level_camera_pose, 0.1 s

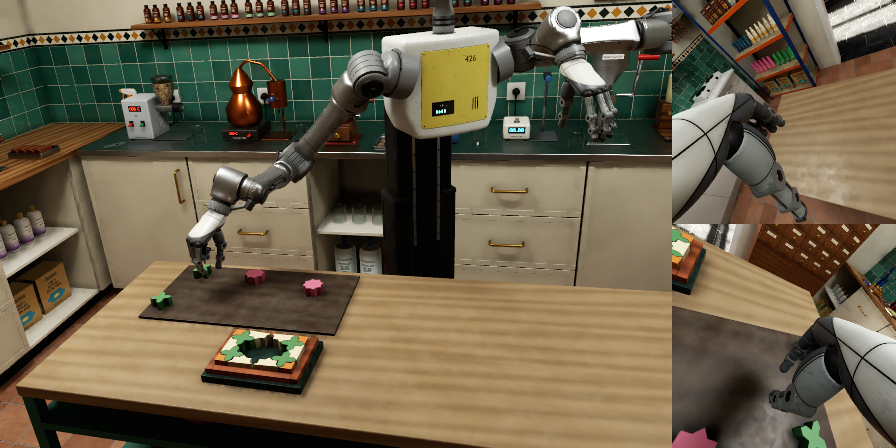R -382 712 1384, 0 100 -1, -70 0 -71, 16, tips 15 28 134, 16 73 136, 7 47 80, -11 44 71. L 513 369 1278, 0 100 0, -34 0 94, 104, tips 9 10 133, 25 -112 135, 6 -113 135, -11 -113 131. Base. Camera 1631, -3 40 92, 100 7 0
R404678596500600499430500429016t500500500i500500500m500500500r500500500 L628592570500600500466500594104t500500500i500500500m500500500r500500500 B500500500

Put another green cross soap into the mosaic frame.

R397679608500600500425500434016
